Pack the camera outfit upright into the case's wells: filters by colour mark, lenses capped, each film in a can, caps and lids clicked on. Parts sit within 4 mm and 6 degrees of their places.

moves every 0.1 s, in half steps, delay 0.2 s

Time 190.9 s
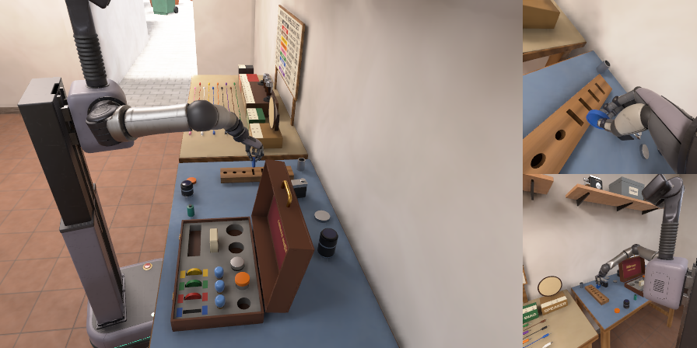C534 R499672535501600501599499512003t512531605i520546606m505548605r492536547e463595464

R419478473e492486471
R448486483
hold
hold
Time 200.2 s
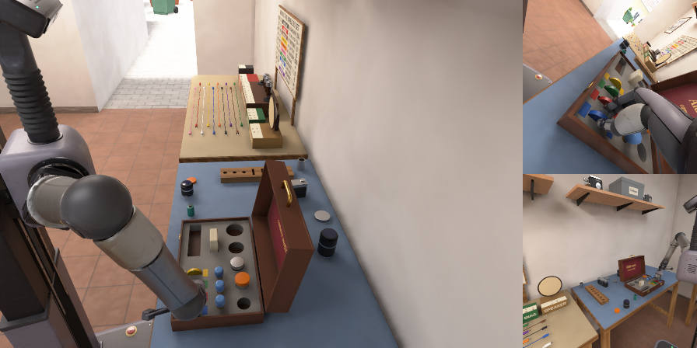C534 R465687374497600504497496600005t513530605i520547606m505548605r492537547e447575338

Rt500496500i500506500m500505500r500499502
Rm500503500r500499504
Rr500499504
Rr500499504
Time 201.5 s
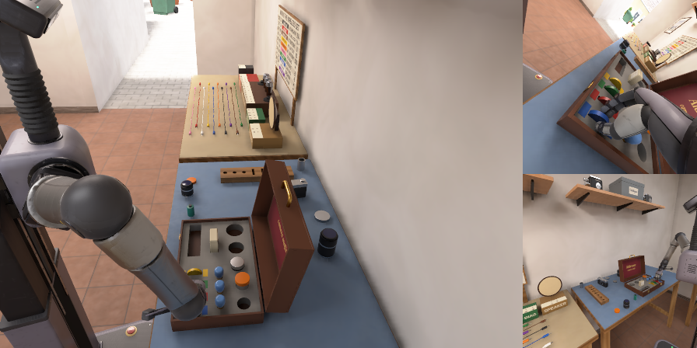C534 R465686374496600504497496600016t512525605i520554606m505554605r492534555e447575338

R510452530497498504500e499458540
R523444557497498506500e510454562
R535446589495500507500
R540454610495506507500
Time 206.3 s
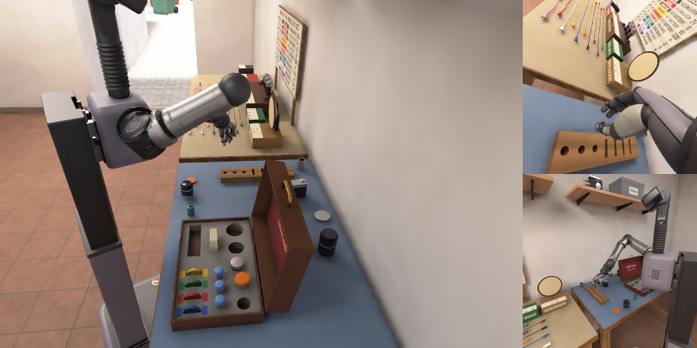C534 R472662550500600500543500590016t513525605i520554606m505554605r492534555e487577469

R576470504502524516500t500484500i500516500m500516500
R600468507504530519500i500514499
R616470511507534521500e512512471
R619472514509538521500e515524478
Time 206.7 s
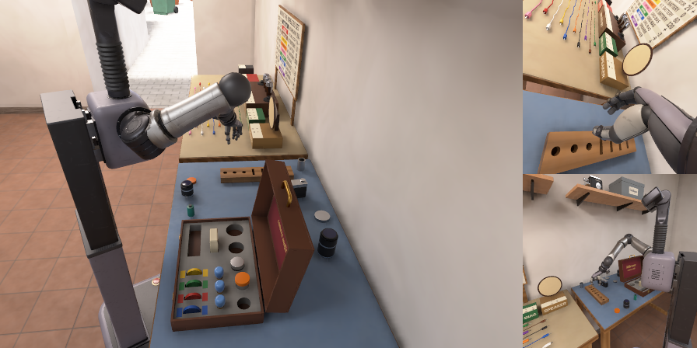C534 R480658550493600501551503586038t512514605i520565606m505565605r492534555e487576466

R617476513510538519500
R611480515512540518500
R603484516512540516500
R595490515515540512500
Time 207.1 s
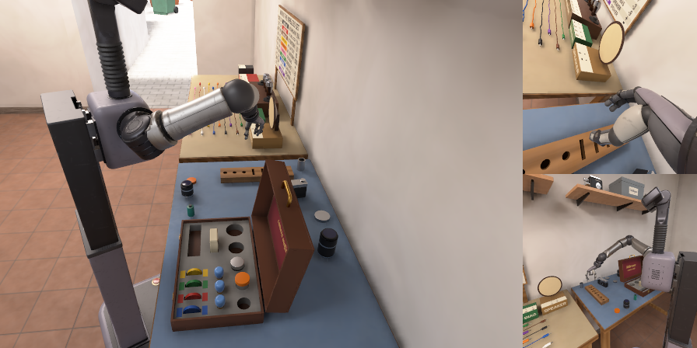C534 R501654552482598509568506573048t512509605i520570605m505570605r492534555e489579462

R585496513515540510500
R577504512515540506500
R569510511518542504500
R563518508518542502500
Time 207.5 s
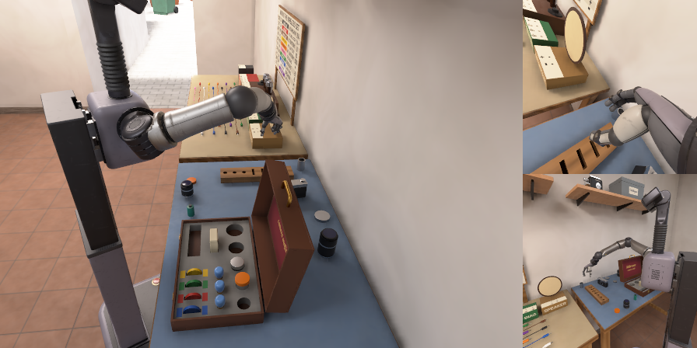C534 R518652555477595522583507555048t512509605i520570605m505570605r492534555e491584463

R558526506520540503500
R554534501520540501500
R555542495520540501500
R558548491522538499500
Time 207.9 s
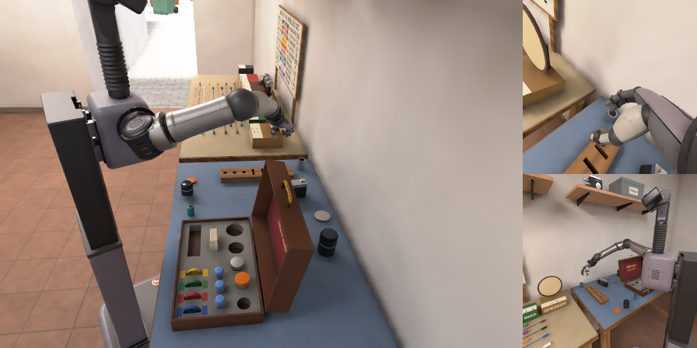C534 R529656557482591537594505533048t512509605i520570605m505570605r492534555e491587466

R558556487524538499500
R559562484524538499500
R559568480527536497500
R559570478527536497500
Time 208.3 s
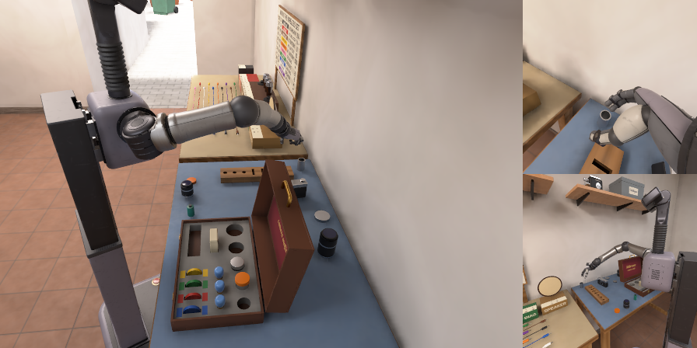C534 R540665556492585552599502511048t512509605i520570605m505570605r492534555e492593468

R554566475523532495500
R546556476519528496500
R529536482
R511516491506508499500
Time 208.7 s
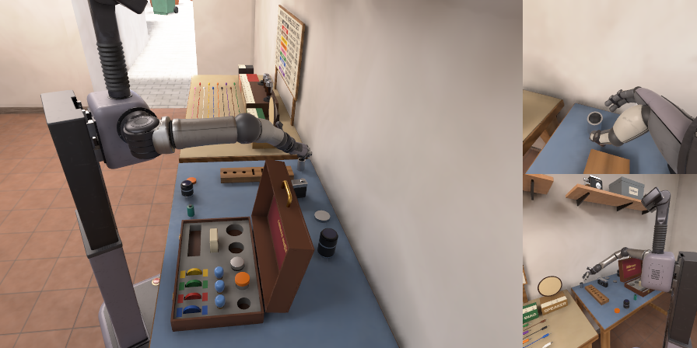C534 R551676552505577564600501491048t512509605i520570605m505570605r492534555e494606468

hold
hold
hold
hold
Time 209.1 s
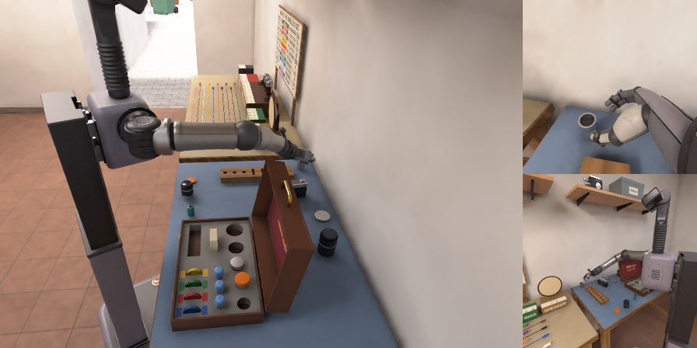C534 R554680551509574566599501486048t512509605i520570605m505570605r492534555e494612467

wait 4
R498512514t500502500i500498501m500499500
R499526526498502498500t500507499i499496500m500496499r500500499
R499540536t500502500i500499500m500499500r500499500
R501540538t500507499i500496499m500496499r500500499
R502532531t500506500i500493500m500493500r500500501
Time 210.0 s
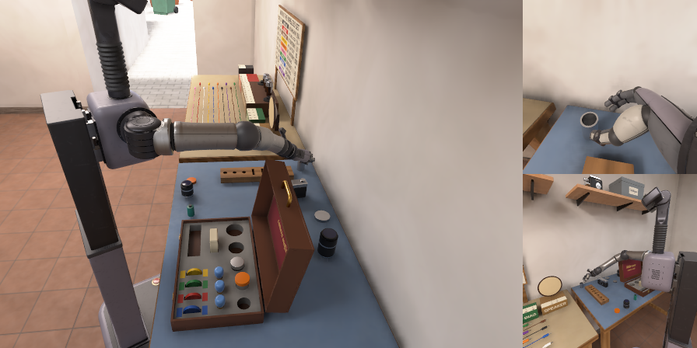C534 R554682553509574566599500486045t513511605i520568606m505569605r492534555e493614470

R501520522t500510500i500489500m500489500
Rt500503500i500499500m500499500r499500500
R497504506t501508498i500497499m500498499r500500498
Rt501513497i499495499m500497499
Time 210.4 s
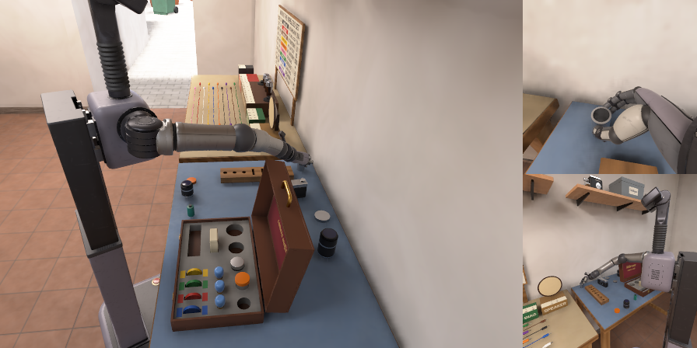C534 R554688558510575566599500485030t513518604i520561605m505561605r492534556e490620478

Rt501511497i499493499r500500497
Rt500512498i499491499m500495499
Rm500495499r500500498
Rt501512497i499491498r500500498
Rr500500498
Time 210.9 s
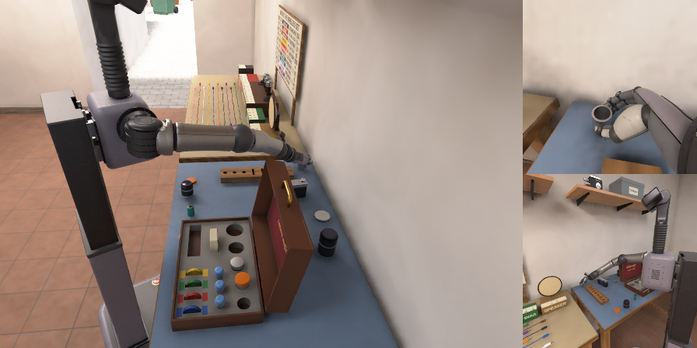C534 R554688559510575566599499485027t513521604i520561605m505560604r491534552e490620479

hold
Rr500501498
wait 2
Rr500501498
Re497490508
Re495480520
Re490470527
Re490474529
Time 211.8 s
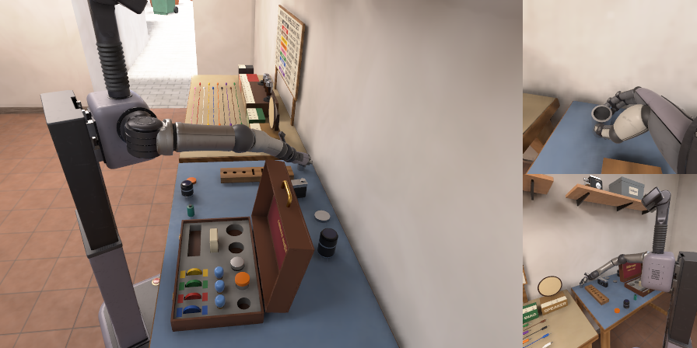C534 R554688559510575566599500485027t513521604i520561605m505559605r491536547e490620479

Re488476531
Re486478532
R498500500500500500500e486482530
Re491490521
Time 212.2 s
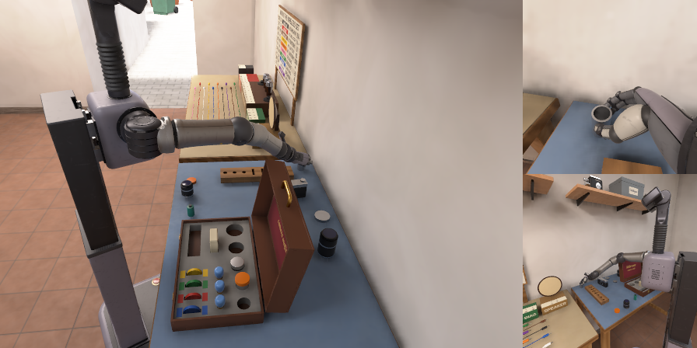C534 R554688559510574566599500485027t513521604i520561605m505559605r491536547e488616484

hold
hold
hold
R497494496
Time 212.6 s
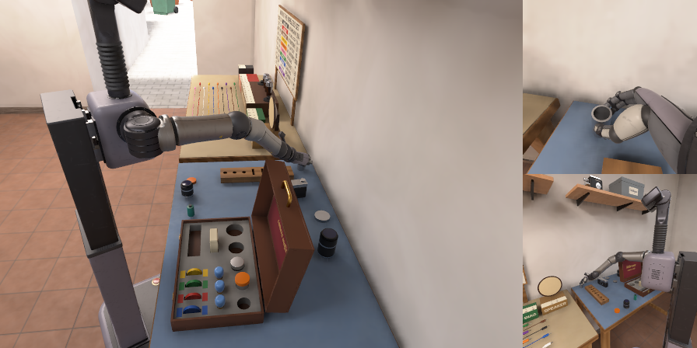C534 R554689559510574566599500485027t513521604i520561605m505559605r491536547e486613488

R497486490
R496478481
R493468475
R488452456503504496500
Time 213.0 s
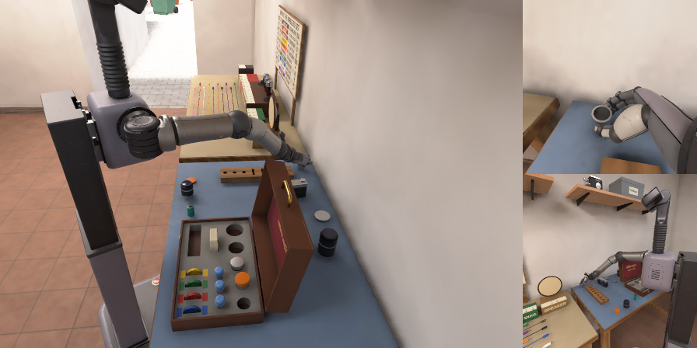C534 R554688558510575566599500485027t513521604i520561605m505559605r491536547e487612487

R478434437503508494500
R460426418505514491500
R441426412508516487500
R421438411510516485500
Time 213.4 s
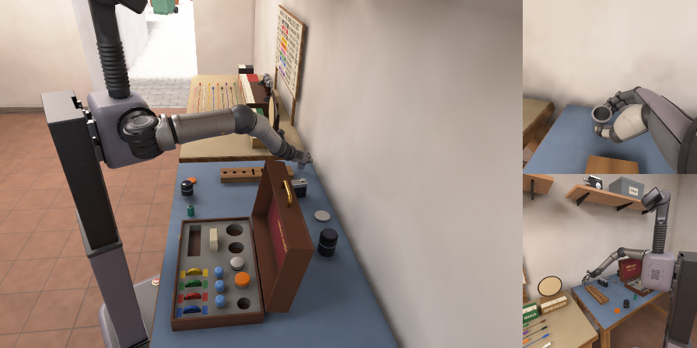C534 R553681551513574566599498483027t513521604i520561605m505559605r491536547e491603479

R408448415510512483500
R395464422510506485500
R388476429508500487500
R381492436507490491500
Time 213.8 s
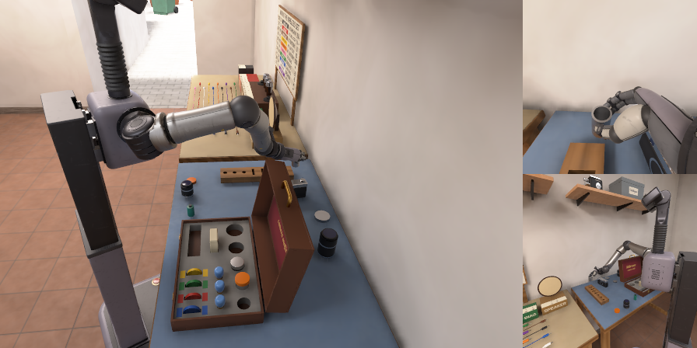C534 R542670536525569568596491474027t513521604i520561605m505559605r491536547e493590462

R379506442505480495500
R378516444502470498500
R383522442500464500500
R390526435500462500500
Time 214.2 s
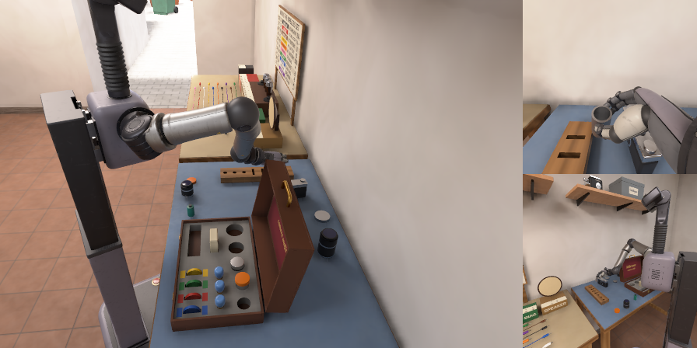C534 R522667524526564572596486477027t513521604i520561605m505559605r491536547e493588450

R397524424498460500500
R409522409496462501500
R421518397496464501500
R436512387496468501500e452476405
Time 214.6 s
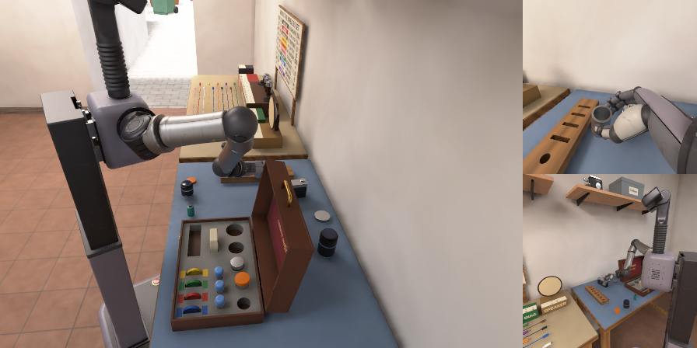C534 R503671513510564576599486498027t513521604i520561605m505559605r491536547e491589438

R449506378496472499500e451456429
R464500374494478499500
R477498370494482499500
R489494367494486499500
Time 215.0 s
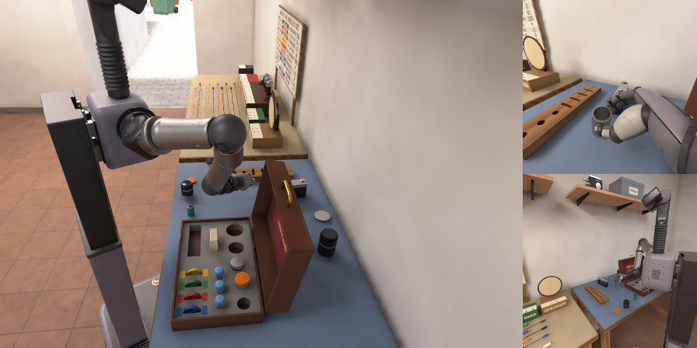C534 R490673493495565576597486518027t513521604i520561605m505559605r491536547e484586421

R495490366494488499500
R502488365494490497500
R504486365494492497500
R508486364
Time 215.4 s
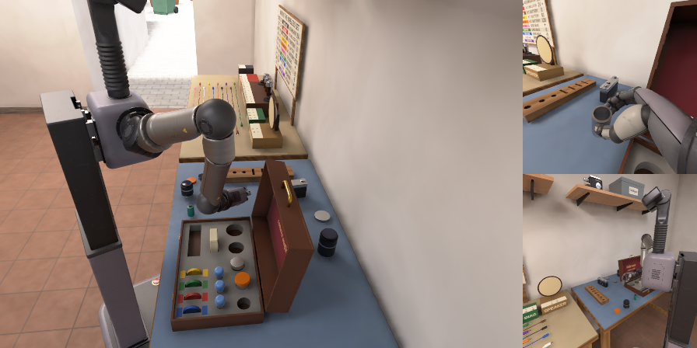C534 R487673471488567573595486528027t513521604i520561605m505559605r491536547e479576420

R510486364496496497500
R512486366496498497500
R513486369e495518475
R513488369496500497500
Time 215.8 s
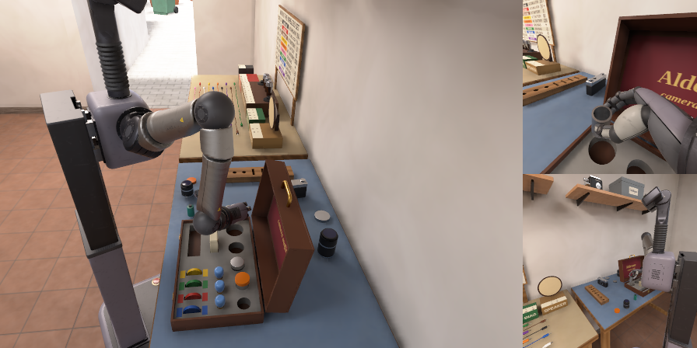C534 R488670447487569571594486532027t513521604i520561605m505559605r491536547e478574422

R513490369497502496500
R513490369497504496500
R515492369497506496500
R517496371496508497500
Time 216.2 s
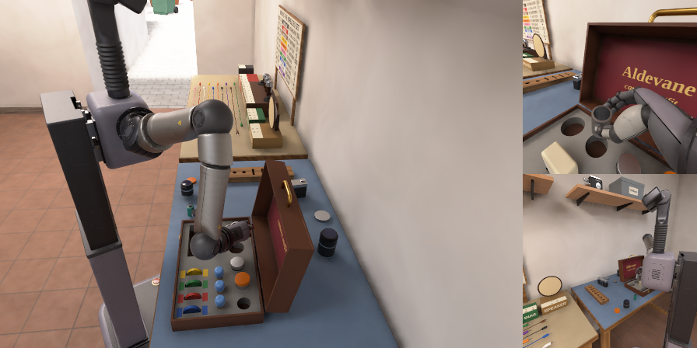C534 R491668424488571570593485532027t513521604i520561605m505559605r491536547e478578417

R519502371496512497500
R517512371496516497500e470562440
R516520377497522496500
R511534401499526496500
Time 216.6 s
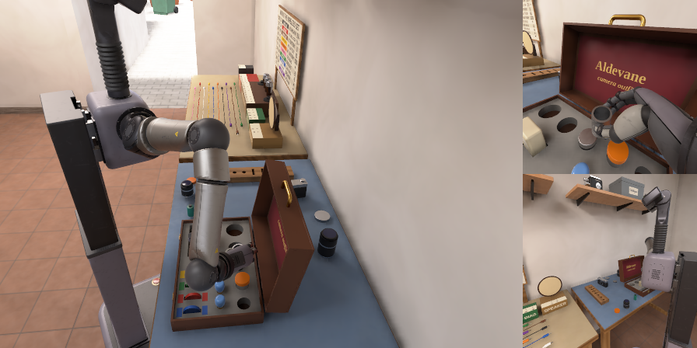C534 R494668400492572569594484529027t513521604i520561605m505559605r491536547e476586409

R507540428498528498500m500495498
R505532462498520498500
hold
hold
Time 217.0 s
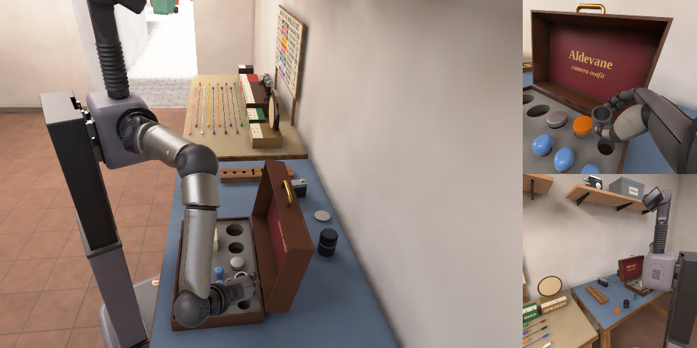C534 R496673382502573569597482516027t513521604i520561605m505559604r491536547e470597400

R500500502498502500500
hold
R500498502
hold
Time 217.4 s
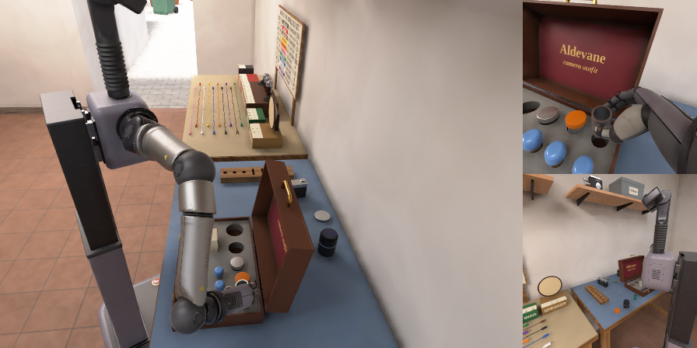C534 R497675380505573568598482512027t513521604i520561605m505559604r491536547e469599399

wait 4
R501500504
hold
hold
hold
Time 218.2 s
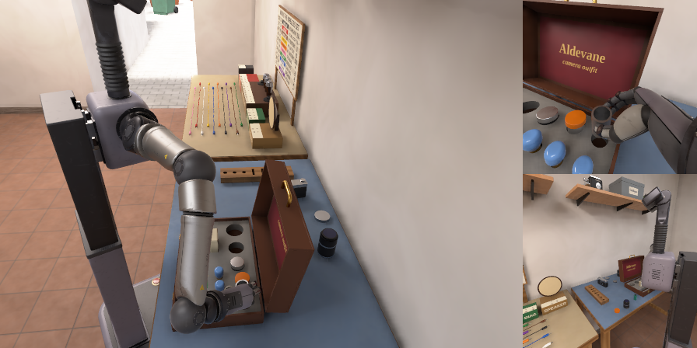C534 R497675380505573568598482511027t513521604i520561605m505559604r491536547e469599399

R500514500498500502500
R501528496497502504500
R501530496497502504500
R500520498
R494508501
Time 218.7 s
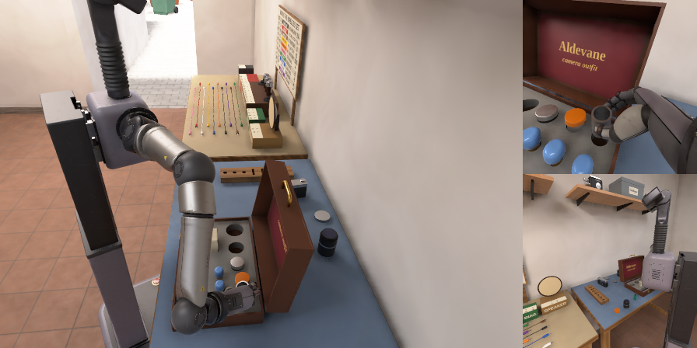C534 R497677379505574567598483511027t513521604i520561605m505559604r491536547e469600398

R490504503498500502500
R494504503497500508500
R502506502498500514500
R512514504497500522500
